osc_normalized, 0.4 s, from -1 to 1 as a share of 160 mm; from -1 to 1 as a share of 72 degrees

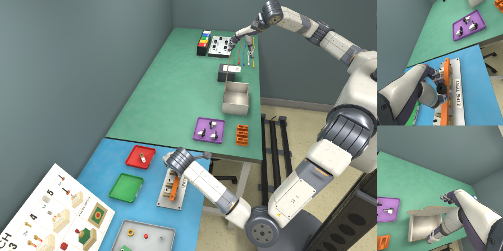R 599 -126 373, 0 0 -100, 100 0 0, 96, tips 15 -12 123, 21 106 124, 4 106 125, -13 107 122, -28 104 102. L 516 406 67, 0 0 -100, -84 54 0, 28, tips 15 -24 125, 24 -67 125, 6 -68 125, -10 -43 56, -22 -42 51. Camera 81 846 886, 48 -56 -67, -76 -66 0

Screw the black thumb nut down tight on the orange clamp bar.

[0.000, 0.001, 0.000, 0.000, 0.000, 0.000, -1.00, 0.000, 0.000, 0.000, 0.000, 0.000, 0.000, 0.000, 0.000, 0.000, 0.000, 0.000, 0.000, 0.000, 0.000, 0.000, 0.003, -0.002, 0.002, -0.001, 0.004, 0.515, 0.24, -0.001, 0.009, 0.000, -0.001, -0.023, 0.001, 0.000, -0.014, 0.000, 0.002, 0.010, 0.041, -0.002, 0.013, 0.032]
